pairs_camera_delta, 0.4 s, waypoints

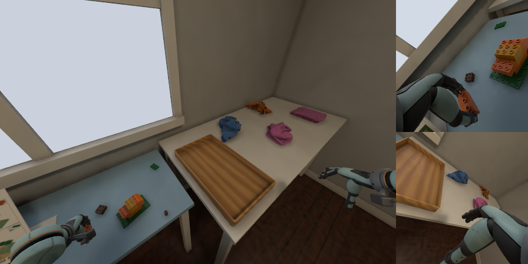R 434 184 420, 0 82 58, -2 -58 82, 81, tips 13 -10 103, 18 89 104, 3 90 105. L -396 356 469, 2 81 58, 57 47 -68, 42, tips 12 -11 104, 18 -65 105, 4 -65 105. Base. Head -1 28. Camera 648, 0 -82 -58

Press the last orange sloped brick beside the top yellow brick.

R: position x=+0 y=-1 z=+1 rotation rx=-0.2 ry=+0.1 rz=+0.0 | L: position x=+11 y=-51 z=+6 rotation rx=+1.4 ry=-4.9 rz=-5.3 grip=-14 thumb thumb_x=+3 thumb_y=-32 thumb_z=-9 index index_x=-1 index_y=+22 index_z=-6 middle middle_x=+0 middle_y=+12 middle_z=-3 | base forward=+0 left=+0 turn_left=+0.0
